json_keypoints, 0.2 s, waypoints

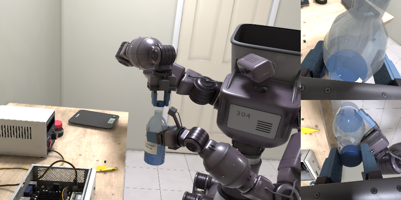R 470 -319 1157, 2 6 -100, -61 79 3, 34. L 473 -313 1031, -26 -93 -25, -96 27 0, 78. Camera 1403 36 1516, -87 -37 -34, -42 90 10
{"right": {"points": [468.3, -326.3, 1277.2, 487.0, -340.9, 1156.5, 454.0, -297.9, 1158.3]}, "left": {"points": [504.8, -201.7, 1061.2, 425.9, -300.1, 1031.1, 520.5, -326.8, 1031.1]}}

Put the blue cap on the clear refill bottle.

{"right": {"points": [469.3, -326.6, 1271.6, 485.4, -337.3, 1151.0, 457.6, -301.2, 1152.7]}, "left": {"points": [504.9, -200.7, 1061.1, 426.9, -299.4, 1031.2, 519.5, -325.6, 1031.2]}}
